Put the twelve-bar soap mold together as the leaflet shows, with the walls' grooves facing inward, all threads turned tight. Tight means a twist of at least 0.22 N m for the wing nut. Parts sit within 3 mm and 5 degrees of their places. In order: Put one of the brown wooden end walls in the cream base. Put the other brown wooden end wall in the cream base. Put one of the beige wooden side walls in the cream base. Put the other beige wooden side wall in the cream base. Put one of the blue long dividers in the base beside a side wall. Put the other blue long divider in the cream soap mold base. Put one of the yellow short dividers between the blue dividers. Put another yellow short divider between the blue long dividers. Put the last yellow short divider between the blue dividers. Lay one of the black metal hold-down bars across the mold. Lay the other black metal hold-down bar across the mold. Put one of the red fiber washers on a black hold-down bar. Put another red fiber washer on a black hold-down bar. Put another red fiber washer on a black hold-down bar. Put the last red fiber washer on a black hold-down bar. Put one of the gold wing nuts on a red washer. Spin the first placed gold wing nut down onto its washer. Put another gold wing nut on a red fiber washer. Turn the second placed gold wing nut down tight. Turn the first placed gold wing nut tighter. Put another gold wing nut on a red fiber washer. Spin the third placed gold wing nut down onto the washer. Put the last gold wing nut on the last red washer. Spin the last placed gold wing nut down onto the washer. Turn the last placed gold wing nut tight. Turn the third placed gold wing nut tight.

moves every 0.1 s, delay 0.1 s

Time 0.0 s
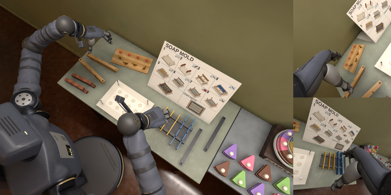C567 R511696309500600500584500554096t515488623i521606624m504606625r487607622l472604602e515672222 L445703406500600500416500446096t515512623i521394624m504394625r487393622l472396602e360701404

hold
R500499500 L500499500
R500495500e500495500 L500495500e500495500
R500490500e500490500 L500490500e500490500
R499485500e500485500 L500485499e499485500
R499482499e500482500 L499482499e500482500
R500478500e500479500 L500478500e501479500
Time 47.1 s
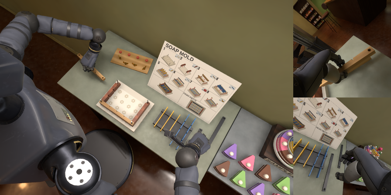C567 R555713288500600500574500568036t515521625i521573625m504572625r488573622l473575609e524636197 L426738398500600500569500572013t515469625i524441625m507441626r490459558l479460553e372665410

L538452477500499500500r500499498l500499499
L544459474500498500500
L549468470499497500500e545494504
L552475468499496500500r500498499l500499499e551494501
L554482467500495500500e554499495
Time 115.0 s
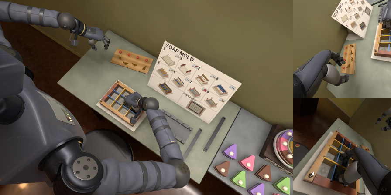C567 R485748341495600502423495563046t515516625i524577625m506576625r490541565l478539559e532678256 L443712412500600500402500479037t515479625i523428626m506427625r490460566l479461560e342644404

R501486500
R506479496m500500501
R513476489m500498501
R527481478500499500500m500498500
R540488468500498499500
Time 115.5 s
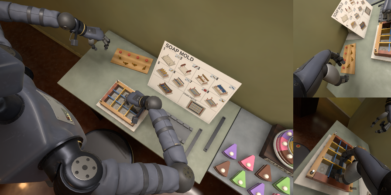C567 R489739338495600502423495563047t515516625i524577625m506578626r490540566l478539559e534674253 L443713412500600500402500479037t515479625i523428626m506427625r490460566l479461560e342644404

R548495461499498499500
R550499459499498499500
R551504458499498500500
R552506459500498499500
R551508458500498499500
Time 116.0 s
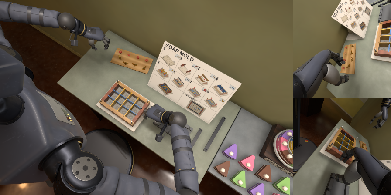C567 R515738318496600501420496560046t515516625i524577625m506578625r490540566l478539559e536665233 L443712412500600500402500479037t515479625i523428626m506427625r490460566l479461560e342644404

R551510458499498499500
R551511459499498499500
R550513459500497499500
R549515460
R547517462499498499500
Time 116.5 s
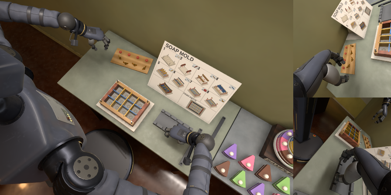C567 R543744296498600501418497557046t515516625i524577625m506578625r490540566l478539559e534661222 L443712412500600500402500479037t515479625i523428626m506427625r490460566l479461560e342644404

R540518468499498498500
R530517476
R518515485
R509512492500499499500
R503507498
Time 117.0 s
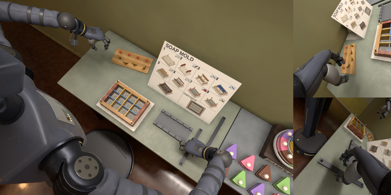C567 R559752282499600501417499556046t515516625i524577625m506578625r490540566l478539559e534665225 L443712412500600500402500479037t515479625i523428626m506427625r490460566l479461560e342644404

hold
R500500500
hold
Rt500504500i500497500m500496500
R500502500t500505500i500496500m500495500
R500504501t500505500i500496500
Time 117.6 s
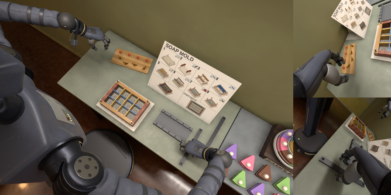C567 R560754282500600501417499555043t515517625i524576625m506576625r490540566l478539559e534666226 L443712412500600500402500479037t515479625i523428626m506427625r490460566l479461560e342644404

R499506501499501500500t500505500i500496500m500495500
R499506501t500505500i500496500m500496500
R500506500i500496500
R500505499t500504499i499499500
R500505499t500501499i500499500
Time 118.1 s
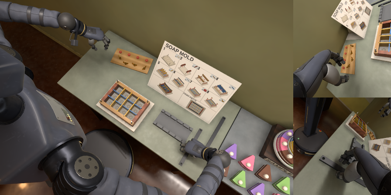C567 R560757282500600500417500556030t516525625i524569625m506569625r490540566l478539559e534667228 L443713412500600500402500479037t515479625i523428626m506427625r490460566l479461560e342644404

R500505500t499500500
R500505501
R500505501
R500505500
R500505499
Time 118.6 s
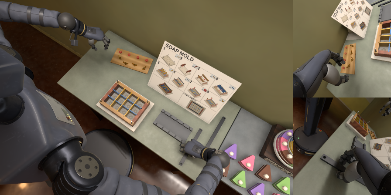C567 R560759282500600500417500556029t515525624i524569625m506569625r490540566l478539559e534669229 L443712412500600500402500479037t515479625i523428626m506427625r490460566l479461560e342644404

R500500500
hold
hold
hold
hold
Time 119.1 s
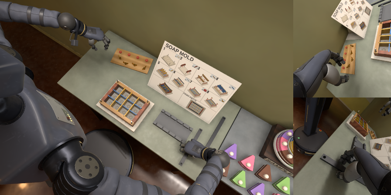C567 R560759282500600500417500556029t515525624i524569625m506569625r490540566l478539559e534669229 L443713412500600500402500479037t515479625i523428626m506427625r490460566l479461560e342644404

Rt500499500
Rt500505500i500496500m500495500
hold
hold
Rt500505500i500496500m500495500
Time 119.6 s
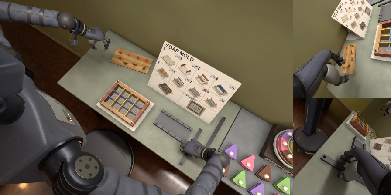C567 R560759282500600500417500556023t515528625i524566625m506565625r490540566l478539559e534669229 L443712412500600500402500479037t515479625i523428626m506427625r490460566l479461560e342644404

Rt500505499i500496500m500495500
Rt500505500
R500500500t500503500i500496500m501500500
Rt501500500i500496501
Rt500502499i499500500m500499499
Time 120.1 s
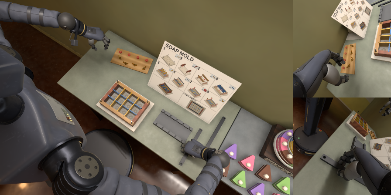C567 R560759282500600500417500556016t515531625i524562625m506562626r490540566l478539559e534669229 L443712412500600500402500479037t515479625i523428626m506427625r490460566l479461560e342644404

Rt501513496i499496498m499493498r500500499
Rt502525491i498491496m499488495r500500497l501500497
Rt504532486i498486494m499485493
Rr500500497
Rt503529488m499485493r500500497l501501498
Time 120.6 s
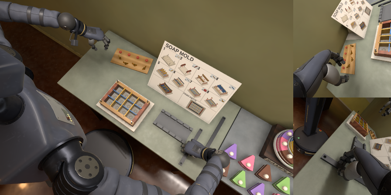C567 R560759282500600500417500556012t515534624i524561625m506561625r490540563l479539557e534669229 L443713412500600500402500479037t515479625i523428626m506427625r490460566l479461560e342644404

Ri497486495l501501498
Rr500500497l500500498
Rt503529487r500501497l500500498
hold
Rr500501497l500501498
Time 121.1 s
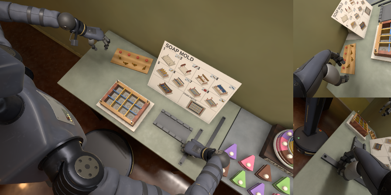C567 R560759282500600500417500556012t515534624i523561625m505561625r490541559l479540554e534669229 L443712412500600500402500479037t515479625i523428626m506427625r490460566l479461560e342644404

hold
hold
R499493500t503528488i498485494r500501499l500501499
R497484501
R488473506500499500500
R477466512500497500500r499501499
